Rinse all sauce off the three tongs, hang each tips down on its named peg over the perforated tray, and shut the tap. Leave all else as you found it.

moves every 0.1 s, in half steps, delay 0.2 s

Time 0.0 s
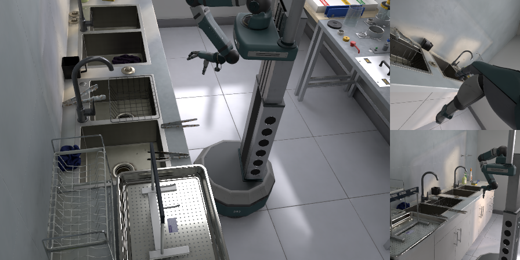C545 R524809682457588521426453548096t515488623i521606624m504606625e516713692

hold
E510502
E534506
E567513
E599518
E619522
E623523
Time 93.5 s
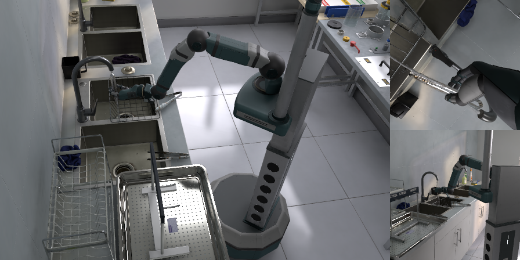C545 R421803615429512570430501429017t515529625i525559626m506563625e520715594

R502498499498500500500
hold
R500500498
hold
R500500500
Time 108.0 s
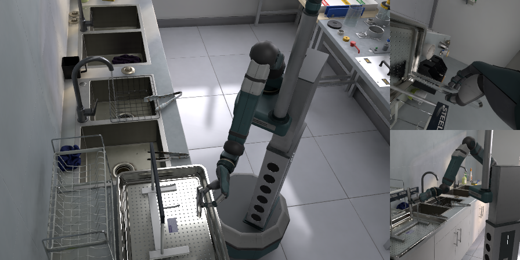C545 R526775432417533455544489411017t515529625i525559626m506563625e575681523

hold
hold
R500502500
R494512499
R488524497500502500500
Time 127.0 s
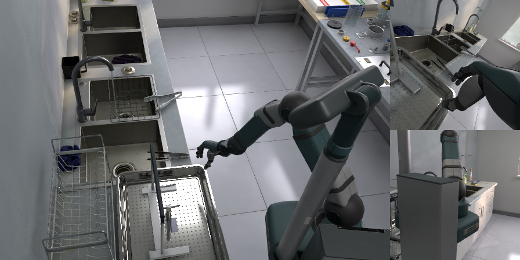C545 R530803501473596489463500593051t515514625i524579625m507580625e588677450

hold
hold
hold
hold
hold
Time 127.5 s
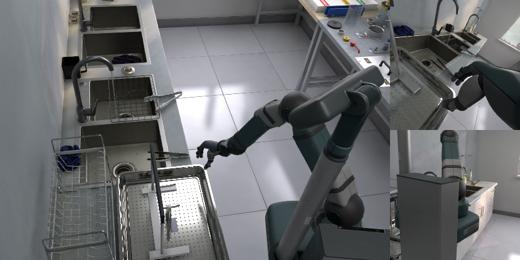C545 R530803501473596489463500593051t515514625i524579625m507580625e588677450

hold
hold
hold
hold
R482510519t500493500i500507500m500507500
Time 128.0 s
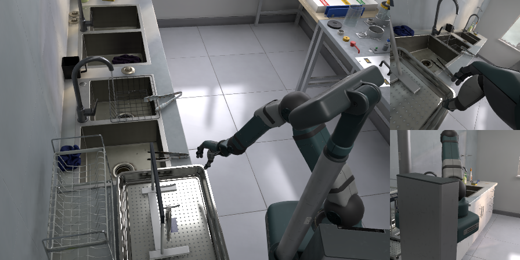C545 R530803501473596489463500593051t515514625i524579625m507580625e588677450

R461522541t500492500i500508500m500508500
R443532559
R435538569
R433540572
R433540572
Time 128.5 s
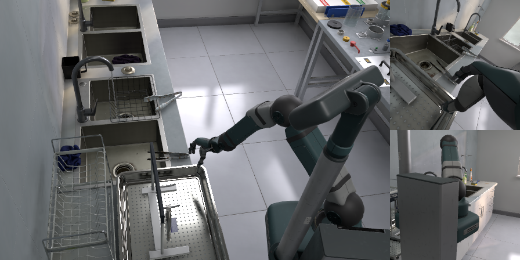C545 R521809511473596489463501593065t515507625i524587625m507587625e584684454

R433540574
R434540573
R437538570
R445534563
R456526550
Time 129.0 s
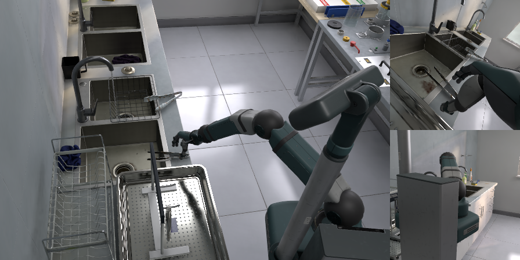C545 R502820530474596488463501593066t515506625i524587625m507587625e575708463

R469518537
R483508520
hold
hold
hold
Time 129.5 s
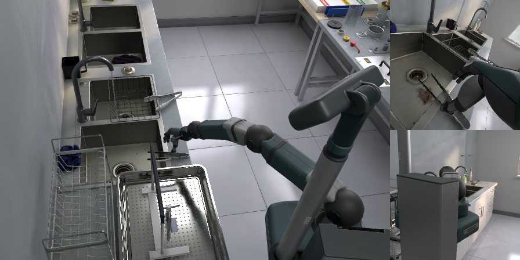C545 R493825540473596489463501593066t515506625i524587625m507587625e573729466

hold
hold
hold
hold
hold
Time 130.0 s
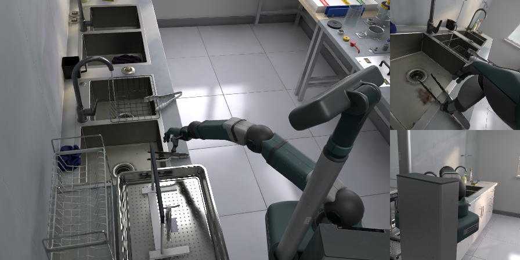C545 R493825540473596489463500593066t515506625i524587625m507587625e573729466

hold
hold
hold
hold
hold
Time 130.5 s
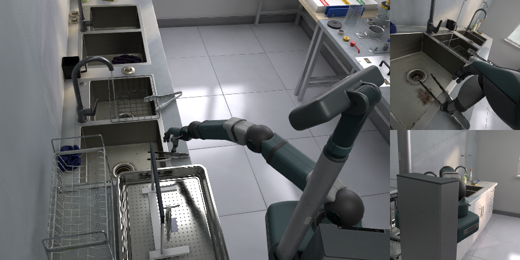C545 R493825540473596489463500593066t515506625i524587625m507587625e573729466

R503514500
R504530498
R505542497
R505548497
R504542498502500501500
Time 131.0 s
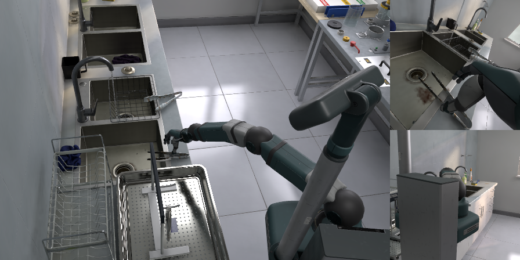C545 R494829540473596489463500593066t515506625i524587625m507587625e573731466

R503534500
R502526501
R502522501
R500510500
hold
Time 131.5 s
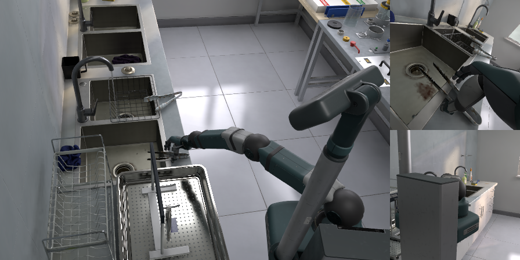C545 R495839540473596490463499593066t515506625i524587625m507587625e573740466

hold
hold
Rm499500501
hold
hold
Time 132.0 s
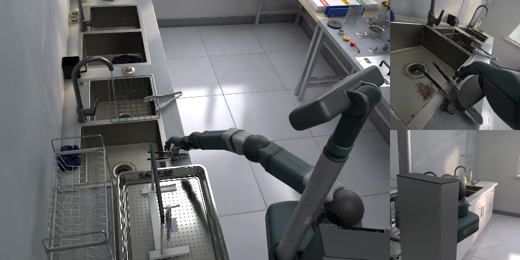C545 R495840540472596490463499593066t515506625i524587625m507587625e573741466

Rt500502500i500496500m500497501
Rt500511500i500488500m500488500
Ri500488500m500488500
Rt500510500i500488500m500487500
Rt500510500i500488500m500488500
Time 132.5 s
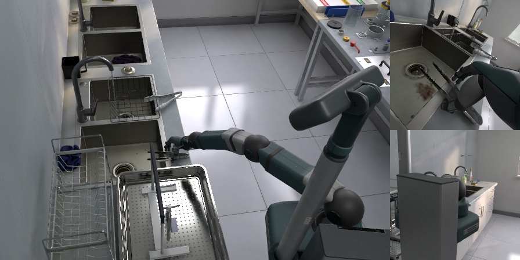C545 R495839540472596490463499593053t515512625i524579625m507582626e573741466

Rt500510500i500488500m500487500
Rt500501499i500499499m499499499
Rt501513496i499496498m499497497
Rt503525491i498490496m499492495
Rt503530489i498486495m499488495
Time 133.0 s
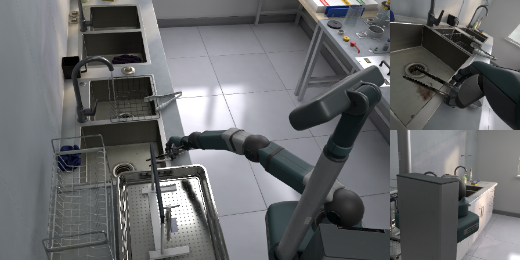C545 R495840540472596490463499593030t515522625i524567625m507568625e573741466

Rt501514496i499491497m500492498
Rt500508499i499489498m500491499
Rt500509498
Rt500513496i499488497m500490498
Rt501516495i499489497
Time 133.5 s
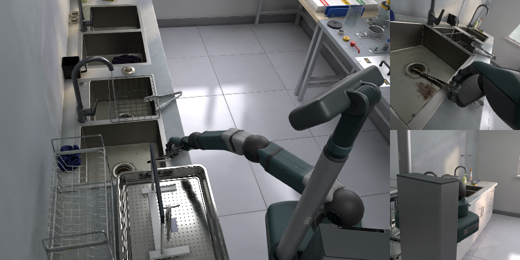C545 R495840540473596490463499593012t516535621i523561623m506562623e573742466

Rt500515495i499491498m500493498
Rt500513496i498493498m500494498
Rt500511497i498495498m499496499
Rt500508498i499496499m499497500
Rt500506499i500497499m500498500
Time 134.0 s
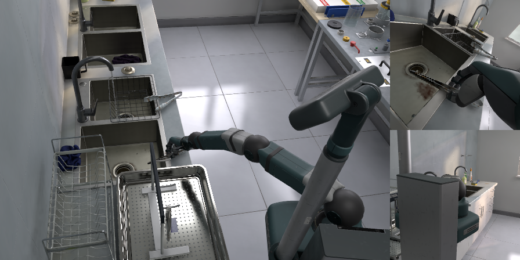C545 R495840540473596490463499593012t515532623i523558624m507560624e573742466

Rt499505499
R500482500t499504499i500498499m500499500
R500458500t499503499i500499500m500500501
R500432500498500499500t500502500
R504418501m500498500
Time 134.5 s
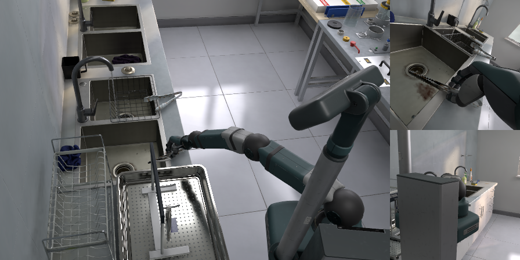C545 R494837540472596490463499593013t515531624i524558624m506561625e573740466

R522416508500502500500
R544424519504504501500m500498499
R577450530509506502500t500503499
R601480537513508500500t500502499i500499500m500499499
R616498539514508499500
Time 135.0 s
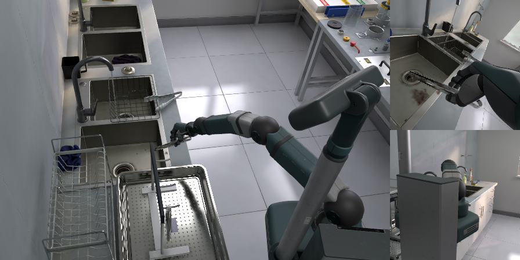C545 R501817543472596493465497594016t514529624i524559625m507561626e575719467

R620504537514508499500t501502500
R622504531514510499500t501503500
R623504527514510499500t501504500
R624504522515510497500
R624504517517510496500t501503500
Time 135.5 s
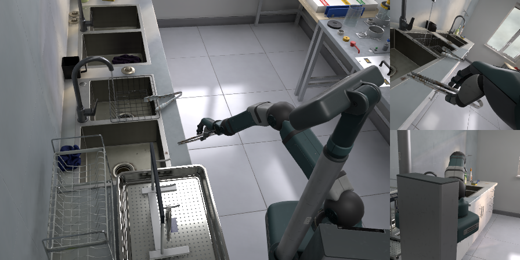C545 R530816552472596506472486595018t515528625i524560625m507561625e588706472

R626504511517510496500t500502499m500499500
R624504507517512496500
R610504503514510496500
R589504499512508495500
R557502498t501503500
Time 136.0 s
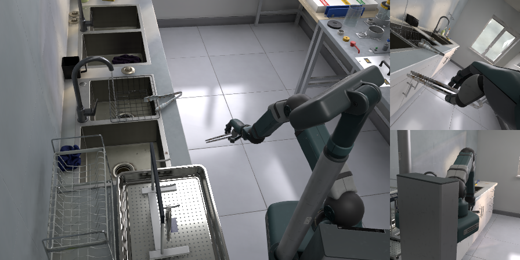C545 R566817557477594525482470594018t515527625i524560625m507562626e602701476

R523500501501502498500
Rt501504499
Rt501504499
hold
Rt500503500
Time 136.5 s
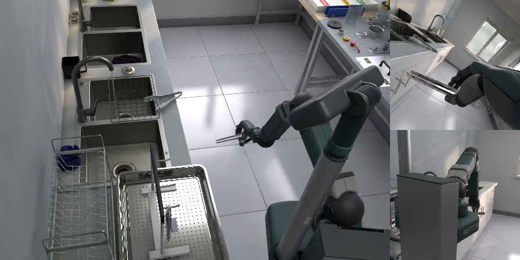C545 R576818557480593530484467593018t515527625i524560625m507562626e607700478

hold
hold
hold
Rt501503499
hold
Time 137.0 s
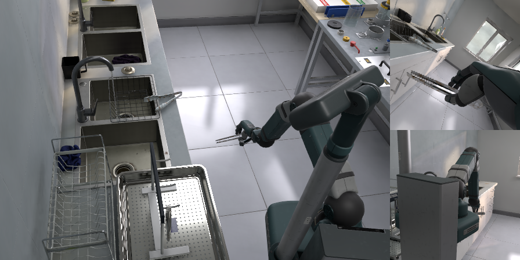C545 R576818557480593530484467593019t515527625i524560625m507562626e607700478

Ri500499500
hold
hold
hold
B501500499
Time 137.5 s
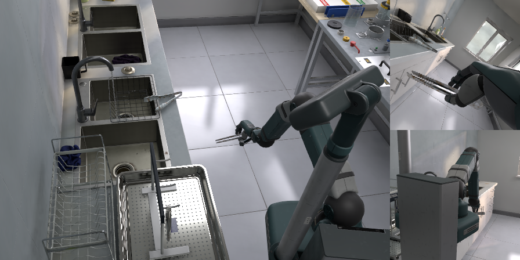C545 R576818557480593530484467593019t515527625i524560626m507562626e607700478

B509500491
B521500477
R503504505 B534499463
B545498451
R503502502 B553497443
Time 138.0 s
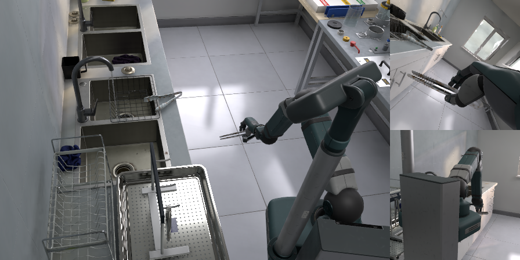C545 R584817564481593531488466593019t515527625i524560626m507562626e610700482

B559497437
B562496434
R502500501 B562496433
B559496437
B554497444
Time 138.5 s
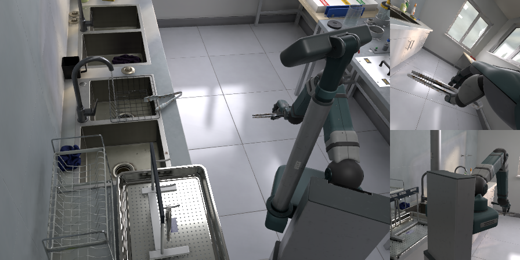C545 R632818601489593534511467594019t515527625i524560626m507562626e636700513

B545498453
R499498498500500500500 B535499464
B523499476
R497496497 B510499489
B503500501
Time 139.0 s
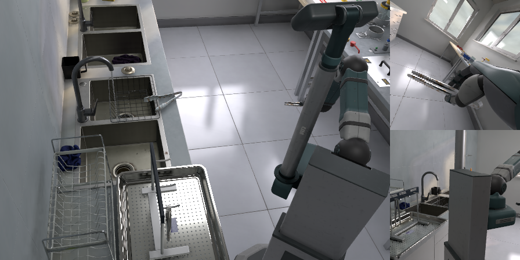C545 R675818622495593535528467590019t515527625i524560626m507562626e665700536

R497496497 B504500509
B509500515
B514500522
R500502502500500500500 B519500529
B522500536
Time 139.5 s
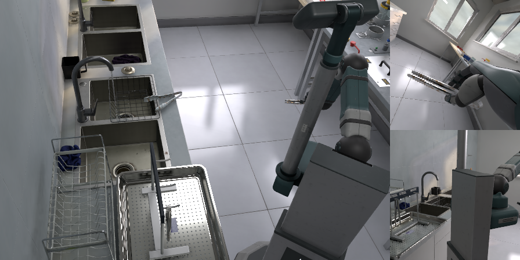C545 R673818626494593536526467591019t515527625i524560626m507562626e667700540

B526501542
R500500500 B529501548
B533501553
B536502558
B539502564
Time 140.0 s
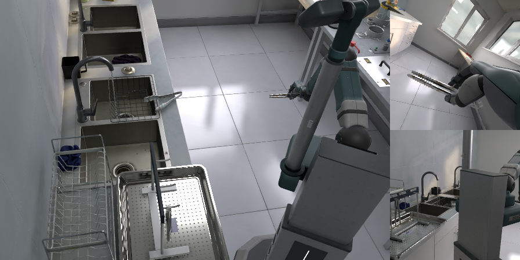C545 R652818640489593534512467594019t515527625i524560626m507562626e660700554

R497500501 B542502567
B545503571
B547503576
B548504578
R498500499 B550504580
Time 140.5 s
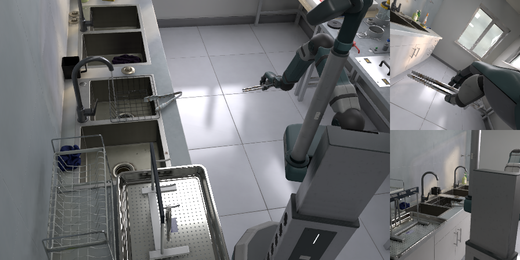C545 R613818656481593531488467594019t515527625i524560626m507562626e643700573

B552504581
B553504583
R498500501500500500500 B553505584
R499500498 B553505584
B554505583
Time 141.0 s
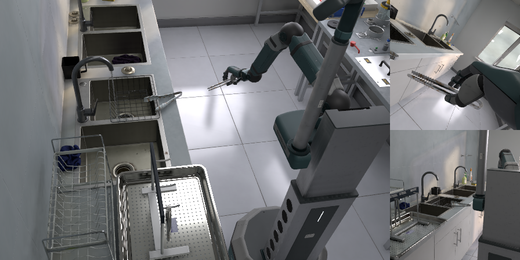C545 R562818661472593523460467585019t515527625i524560626m507562626e616700592

B553505581
B552505580
B552504578
B550504575
B548504575
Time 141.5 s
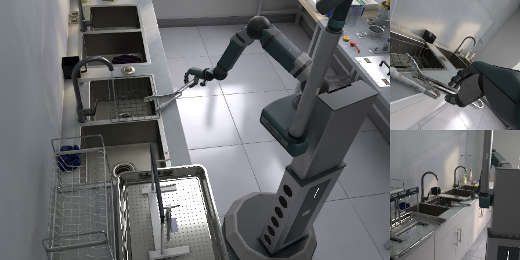C545 R509818650466593513435467568019t516527625i524560626m507562626e583700601

B546504573
B544504567
R500498500 B541503563
B539503558
R502498500 B536503554
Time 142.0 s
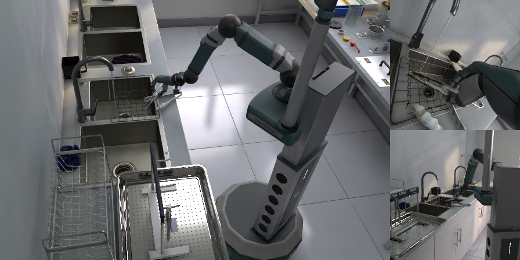C545 R469818627464593503418467547019t515527625i524560626m507562626e552700601

B532503549
B528502543
R502498500 B525502536
B521502530
B517502524
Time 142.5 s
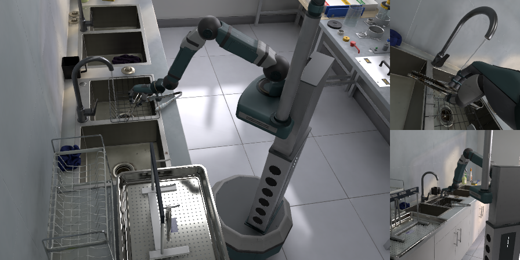C545 R445818605464593496411467530019t515527625i524560626m507562626e530700595

B513501517
R501500502 B509501512
R501500502 B505501507
hold
hold
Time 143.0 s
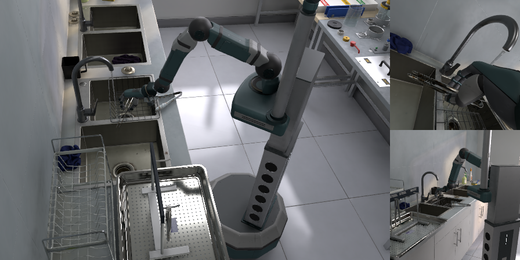C545 R436818595465593494409467523019t515527625i524560626m507562626e521700592

hold
hold
hold
hold
hold
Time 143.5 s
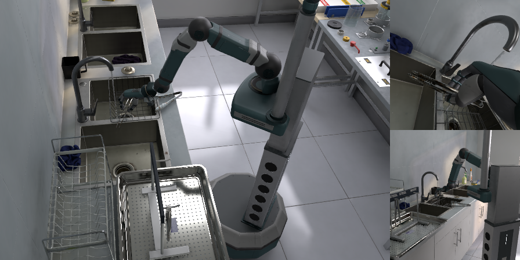C545 R436818595464593494409467523019t515527625i524560626m507562626e520700591

hold
R500500500500500500500
hold
B500500500
hold
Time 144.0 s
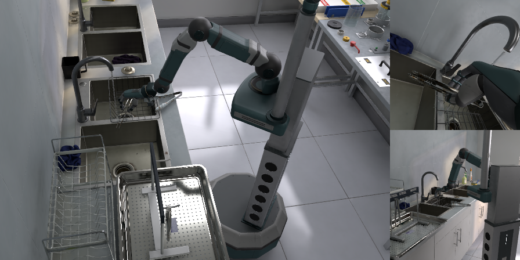C545 R436818595464593494409467523019t515527625i524560626m507562626e520700591

hold
hold
hold
hold
hold
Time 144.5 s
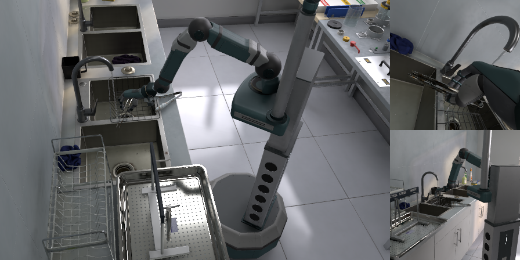C545 R436818595464593494409467523019t515527625i524560626m507562626e520700591

hold
hold
hold
hold
hold
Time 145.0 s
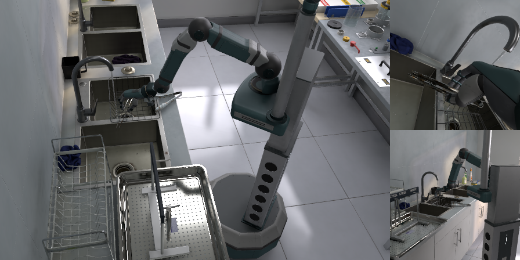C545 R436818595464593494409467523019t515527625i524560626m507562626e520700591

hold
hold
hold
hold
hold
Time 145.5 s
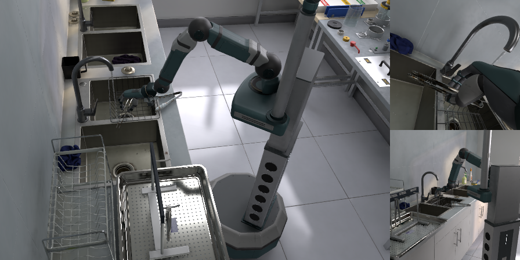C545 R436818595464593494409467523019t515527625i524560626m507562626e520700591

hold
hold
hold
hold
hold
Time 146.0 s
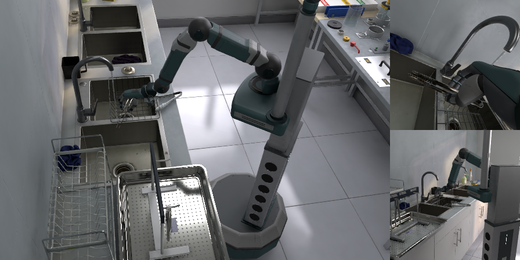C545 R436818595464593494409467523019t515527625i524560626m507562626e520700591

hold
hold
hold
hold
hold
